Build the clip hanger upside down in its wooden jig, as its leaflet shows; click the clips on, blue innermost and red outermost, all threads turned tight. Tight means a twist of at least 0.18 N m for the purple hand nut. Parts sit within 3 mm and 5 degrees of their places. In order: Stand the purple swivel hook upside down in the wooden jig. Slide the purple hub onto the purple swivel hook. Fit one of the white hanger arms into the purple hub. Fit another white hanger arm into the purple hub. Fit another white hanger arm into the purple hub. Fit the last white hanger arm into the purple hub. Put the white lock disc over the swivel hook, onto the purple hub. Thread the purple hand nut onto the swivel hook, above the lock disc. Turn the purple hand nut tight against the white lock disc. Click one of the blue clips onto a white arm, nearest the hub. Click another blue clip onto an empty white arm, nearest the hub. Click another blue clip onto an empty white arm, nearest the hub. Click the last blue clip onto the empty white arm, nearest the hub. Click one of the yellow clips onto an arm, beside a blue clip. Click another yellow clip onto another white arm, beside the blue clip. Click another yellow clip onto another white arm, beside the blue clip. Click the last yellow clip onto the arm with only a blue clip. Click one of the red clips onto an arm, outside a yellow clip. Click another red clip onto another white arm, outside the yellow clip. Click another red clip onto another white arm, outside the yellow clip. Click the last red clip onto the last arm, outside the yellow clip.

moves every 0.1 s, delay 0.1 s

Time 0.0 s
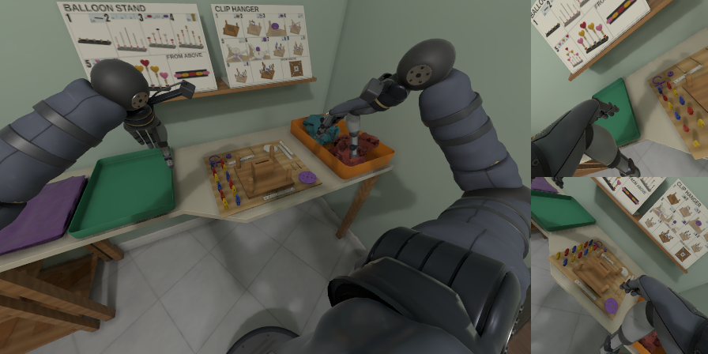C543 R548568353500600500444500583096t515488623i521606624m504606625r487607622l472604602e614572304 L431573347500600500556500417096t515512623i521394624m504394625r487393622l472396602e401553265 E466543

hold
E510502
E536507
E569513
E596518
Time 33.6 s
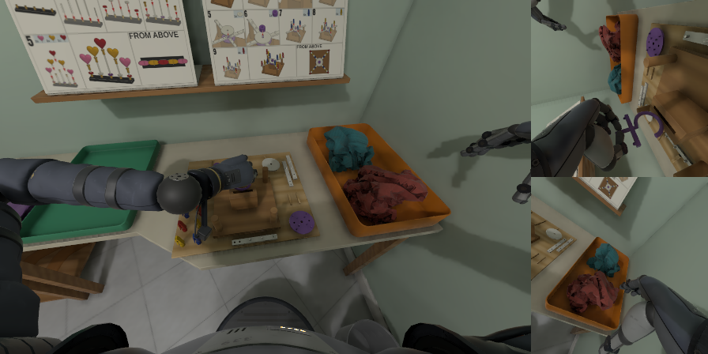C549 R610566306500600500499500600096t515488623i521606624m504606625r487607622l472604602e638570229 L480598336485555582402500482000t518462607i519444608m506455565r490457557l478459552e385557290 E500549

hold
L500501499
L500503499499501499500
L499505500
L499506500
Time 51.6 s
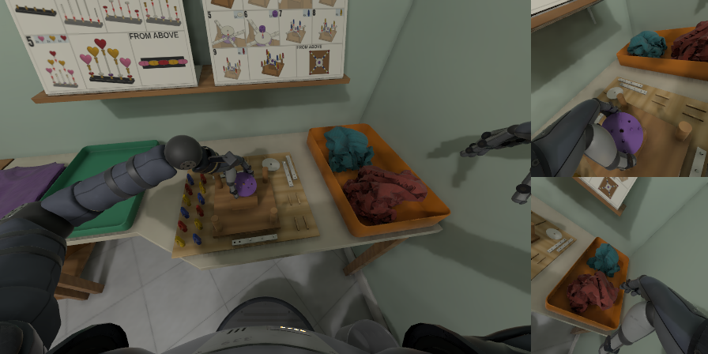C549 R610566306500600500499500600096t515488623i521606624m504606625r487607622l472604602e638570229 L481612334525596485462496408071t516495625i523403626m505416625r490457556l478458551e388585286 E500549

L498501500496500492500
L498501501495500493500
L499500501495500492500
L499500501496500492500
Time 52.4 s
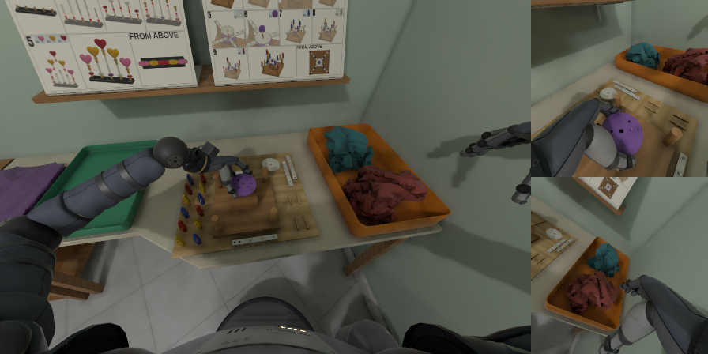C549 R610566306500600500499500600096t515488623i521606624m504606625r487607622l472604602e638570229 L481612334546585474461493408071t515496625i523403626m506416625r490457556l478458551e384587279 E500549

L499502500496500493500
L499503500497500495500
L499505500
L499505500
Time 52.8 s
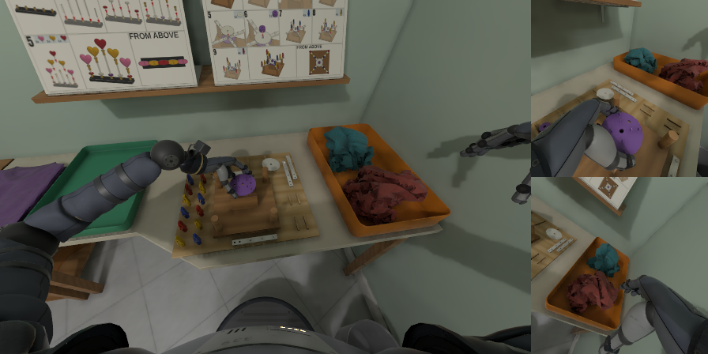C549 R610566306500600500499500600096t515488623i521606624m504606625r487607622l472604602e638570229 L480613334554578469460492409071t515496625i523403626m506416625r490457556l478458551e383589277 E500549

L499505500
L498505499
L497504498
L498504499
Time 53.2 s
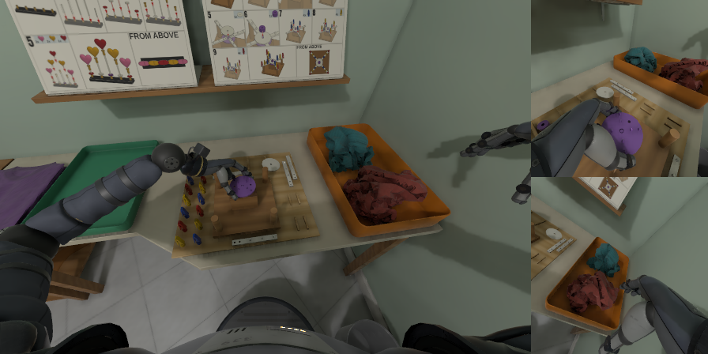C549 R610566306500600500499500600096t515488623i521606624m504606625r487607622l472604602e638570229 L480615334554578469460492409071t515496625i523403626m506416625r490457556l478458551e383590276 E500549

L500505500
L501505500
L501505500
L500505500
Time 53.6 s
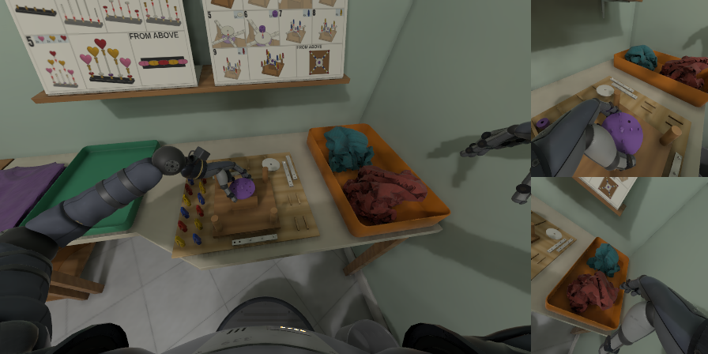C549 R610566306500600500499500600096t515488623i521606624m504606625r487607622l472604602e638570229 L480617334554578469460491409071t515496625i523403626m506416625r490457556l478458551e383590275 E500549

L500506500
L500506499
L500506499
L500504500
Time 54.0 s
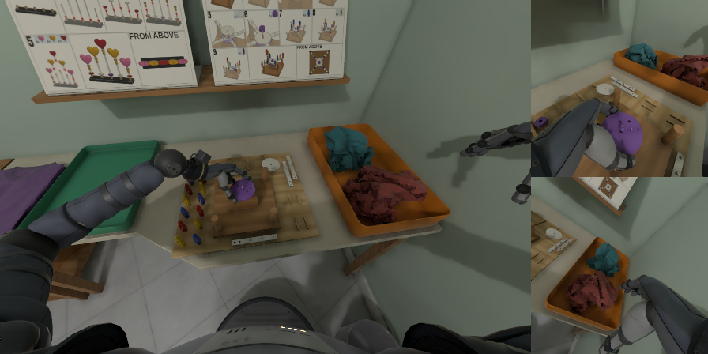C549 R610566306500600500499500600096t515488623i521606624m504606625r487607622l472604602e638570229 L480620334554578469460492409071t514496625i523403626m506416625r490457556l478458551e383591275 E500549

Lt502480499i498514502m501504500
hold
L500500499
hold
Lt501490500i499507501m500502500
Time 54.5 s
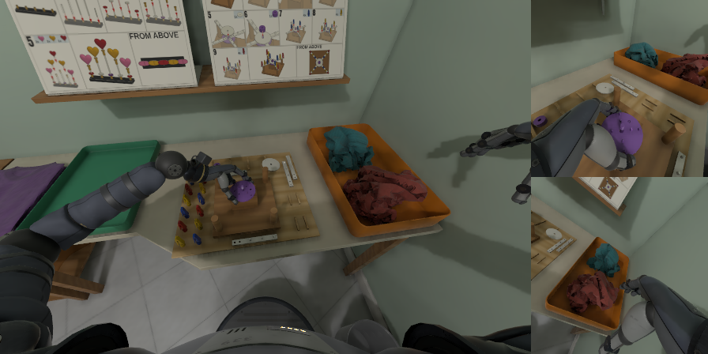C549 R610566306500600500499500600096t515488623i521606624m504606625r487607622l472604602e638570229 L480621334554578469460492409071t515495625i523403626m506415625r490457556l478458551e383592274 E500549

Lt500501500i500501500m500501500
Lt500501500i500499500m500499500
Lt500502500i500498500m500497500
Lt500503501i500497500m500496500
Lt500508500i500496499m500487500r500501502l500501502
